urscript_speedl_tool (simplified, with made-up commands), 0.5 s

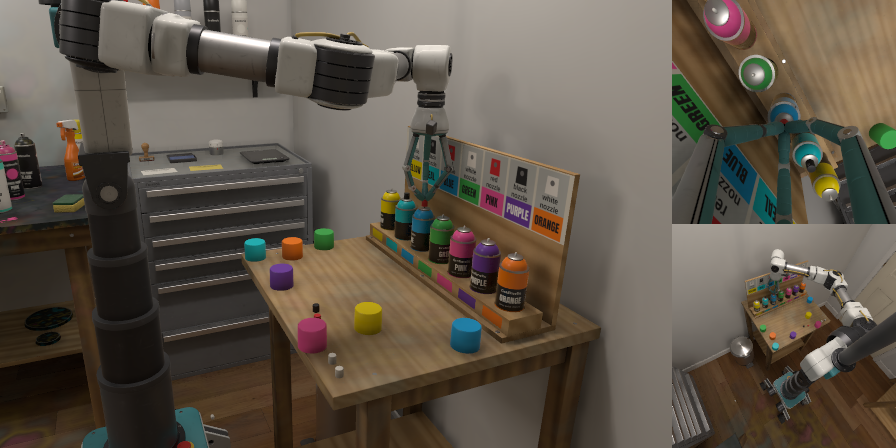R 207 342 1174, 0 100 0, -80 0 61, 1, tips 0 -6 198, 6 4 198, -6 4 199. Base. Camera 1364, 0 33 94, 100 -1 0

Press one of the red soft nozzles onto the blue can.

speedl(in_tool([0.000, 0.000, 0.020, 0.00, 0.00, 0.00]), a=5)
rq_move(242)
set_thumb([0.000, 0.000, 0.000])
set_index([0.000, 0.000, 0.000])
set_middle([0.000, 0.000, 0.000])
set_base([0.000, 0.000, 0.000])
